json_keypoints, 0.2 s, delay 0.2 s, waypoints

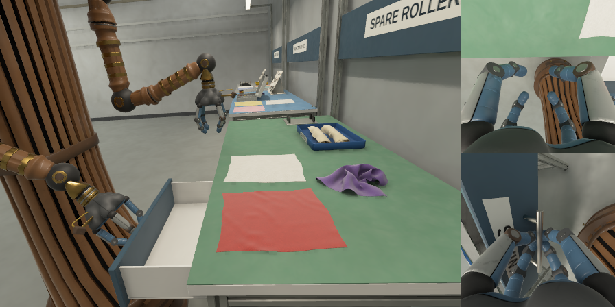R 299 -248 705, 65 1 -76, -55 70 -46, 2, tips 0 -9 176, 12 2 177, 1 13 177, -9 2 177. L 488 237 924, 0 0 -100, 70 -71 0, 70, tips 0 45 179, 44 0 179, 0 -45 179, -44 0 179. Base. Camera 661 -839 1186, -8 94 -34, 100 6 -7
{"right": {"points": [221.7, -248.7, 796.2, 305.3, -255.3, 709.6, 293.4, -240.0, 699.7], "thumb": [0.0, -8.7, 176.3], "index": [11.6, 2.3, 176.6], "middle": [1.5, 12.6, 176.6], "ring": [-8.8, 2.0, 176.5]}, "left": {"points": [488.1, 236.9, 1043.6, 519.8, 205.5, 923.6, 456.7, 269.1, 923.7], "thumb": [0.0, 44.6, 178.9], "index": [44.4, -0.3, 178.9], "middle": [0.2, -44.5, 178.7], "ring": [-44.5, -0.1, 178.6]}, "base": [0.0, 0.0, 0.000]}

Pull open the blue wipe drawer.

{"right": {"points": [209.5, -249.0, 800.6, 292.4, -255.0, 713.5, 281.5, -241.0, 704.4], "thumb": [0.0, 6.8, 166.2], "index": [-12.5, -0.1, 159.6], "middle": [0.2, -11.6, 160.4], "ring": [14.9, -0.3, 159.7]}, "left": {"points": [488.4, 237.6, 1043.8, 519.2, 205.7, 923.6, 456.3, 270.1, 924.1], "thumb": [0.0, 44.5, 178.9], "index": [44.1, -0.3, 178.8], "middle": [0.2, -43.8, 178.7], "ring": [-43.9, -0.1, 178.6]}, "base": [-0.2, 0.2, 0.000]}
